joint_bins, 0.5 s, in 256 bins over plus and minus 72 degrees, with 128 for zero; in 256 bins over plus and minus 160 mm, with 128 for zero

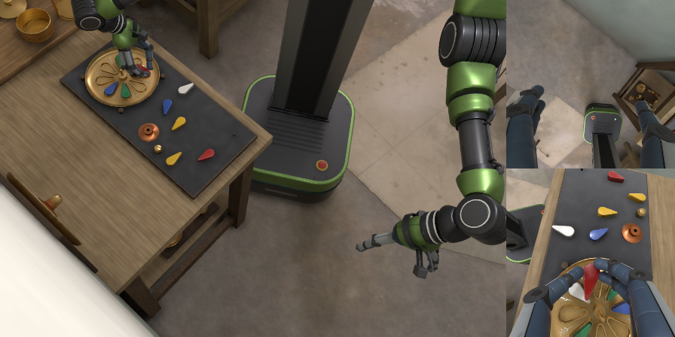R joints 64 11 59 -6 -109 -59, 271 -486 99, 29 43 -86, 94 -32 16, 17, tips 0 -18 145, 12 13 145, -12 18 147. L joints 7 39 52 41 -91 81, 712 219 292, 9 0 -100, 0 -100 0, 126, tips 0 75 145, 12 -74 147, -12 -74 147. Torso joints 829. Base. Camera 1035 -88 1264, -42 -2 -91, -21 98 7

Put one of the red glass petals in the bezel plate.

145 120 138 162 132 176 4 128 128 128 128 128 128 128 128 128 128 128 128 128 128 128 255 128 128 128 128 128 128 128 128 128 128 128 128 128
